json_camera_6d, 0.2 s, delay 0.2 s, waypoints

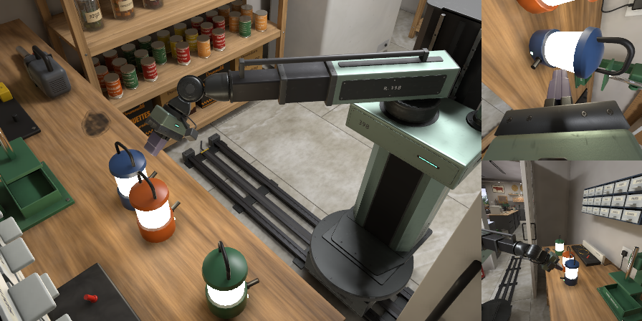R -229 -31 1041, -56 82 8, -47 -23 -85, 0. Camera 1751, -1 -70 -72
{"arm": {"position": [-0.229, -0.031, 1.041], "rotation": [0.685, 0.517, -0.514, -0.466, -0.231, -0.854], "gripper": 0.000}}

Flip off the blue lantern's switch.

{"arm": {"position": [-0.229, -0.014, 1.059], "rotation": [0.685, 0.517, -0.513, -0.459, -0.240, -0.855], "gripper": 0.000}}
